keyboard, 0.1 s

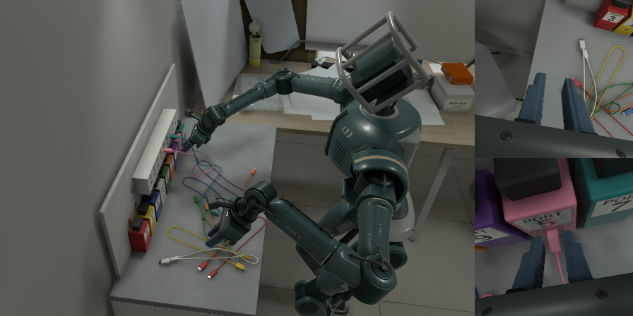R -185 1129 1374, -60 79 8, 14 0 99, 22. L -50 914 741, -56 82 7, 13 0 99, 20. Base. Camera 1175, 1 65 76, 100 -2 0

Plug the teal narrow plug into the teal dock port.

R> x2
